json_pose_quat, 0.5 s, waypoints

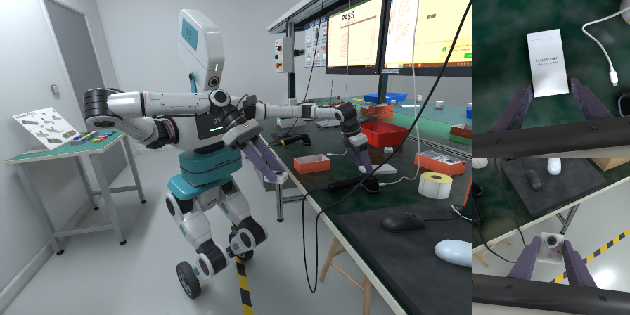R 534 -86 923, 61 22 -76, 33 -94 0, 44. L 561 416 769, 23 28 -93, 76 -65 0, 74. Base. Camera 956 -527 1207, -75 56 -35, 62 78 -10
{"right": {"position": [0.534, -0.086, 0.923], "rotation": [0.058, -0.924, -0.159, -0.342], "gripper": 0.044}, "left": {"position": [0.561, 0.416, 0.769], "rotation": [0.078, -0.892, -0.413, -0.167], "gripper": 0.074}, "base": [0.000, 0.000, 0.000]}

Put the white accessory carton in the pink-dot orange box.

{"right": {"gripper": 0.034}, "left": {"position": [0.560, 0.416, 0.786], "gripper": 0.058}}
